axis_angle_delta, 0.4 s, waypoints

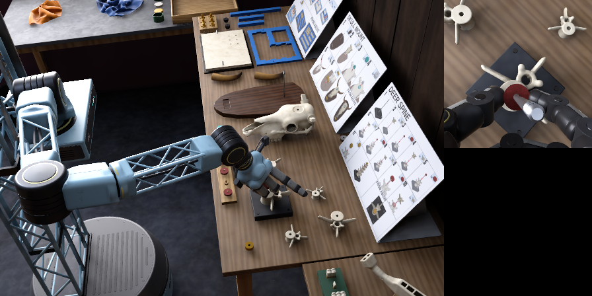R 714 -286 952, 40 25 -88, 62 -78 6, 22, tips 0 -26 176, 30 125 157, 0 20 177, -30 -25 119. Base. Camera 535 -1292 2041, 4 74 -67, 99 -12 -8

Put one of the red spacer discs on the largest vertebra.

position: 0.0 0.0 -2.1; rotation: -0.84 -0.14 -0.53 0.2; gripper: 0.7; thumb: 0.0 0.5 -0.1; index: 0.0 0.2 -0.3; middle: 0.0 -0.8 -0.2; ring: 0.0 0.0 0.1
